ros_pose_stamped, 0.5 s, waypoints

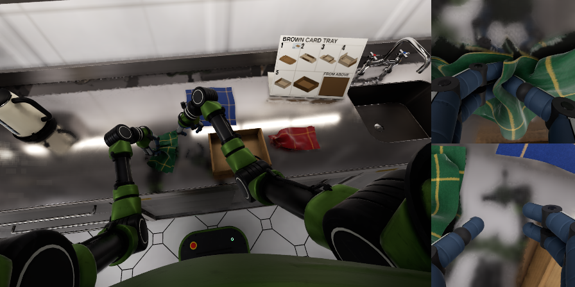R 595 34 85, 13 4 -99, 32 -95 0, 40, tips 0 -29 145, 12 28 147, -12 28 147. L 552 202 20, -11 -26 -96, 93 -38 -1, 0, tips 0 7 142, 12 -5 145, -12 -6 145. Base. Camera 99 -9 847, 48 -7 -88, -15 -99 0
right_pose: {position: {x: 0.5952, y: 0.0343, z: 0.0852}, orientation: {x: -0.985, y: -0.160, z: -0.069, w: 0.009}}
right_gripper: {position: 0.0398}
right_thumb: {thumb_x: 0.0000, thumb_y: -0.0289, thumb_z: 0.1454}
right_index: {index_x: 0.0115, index_y: 0.0281, index_z: 0.1469}
right_middle: {middle_x: -0.0115, middle_y: 0.0280, middle_z: 0.1469}
left_pose: {position: {x: 0.5522, y: 0.2020, z: 0.0198}, orientation: {x: 0.821, y: 0.552, z: -0.121, w: 0.077}}
left_gripper: {position: 0.0000}
left_thumb: {thumb_x: 0.0000, thumb_y: 0.0067, thumb_z: 0.1418}
left_index: {index_x: 0.0115, index_y: -0.0052, index_z: 0.1448}
left_middle: {middle_x: -0.0115, middle_y: -0.0060, middle_z: 0.1450}
base: {forward: 0.0000, left: 0.0000, turn_left: 0.000}

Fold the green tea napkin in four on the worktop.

right_pose: {position: {x: 0.5762, y: 0.0436, z: 0.0875}, orientation: {x: -0.936, y: -0.334, z: -0.102, w: 0.040}}
right_gripper: {position: 0.0396}
right_thumb: {thumb_x: 0.0000, thumb_y: -0.0288, thumb_z: 0.1457}
right_index: {index_x: 0.0115, index_y: 0.0282, index_z: 0.1469}
right_middle: {middle_x: -0.0115, middle_y: 0.0279, middle_z: 0.1472}
left_pose: {position: {x: 0.5522, y: 0.2020, z: 0.0188}, orientation: {x: 0.821, y: 0.552, z: -0.125, w: 0.081}}
left_thumb: {thumb_x: 0.0000, thumb_y: -0.0142, thumb_z: 0.1299}
left_index: {index_x: 0.0115, index_y: 0.0134, index_z: 0.1345}
left_middle: {middle_x: -0.0115, middle_y: 0.0125, middle_z: 0.1351}
base: {forward: 0.0000, left: -0.0002, turn_left: 0.000}
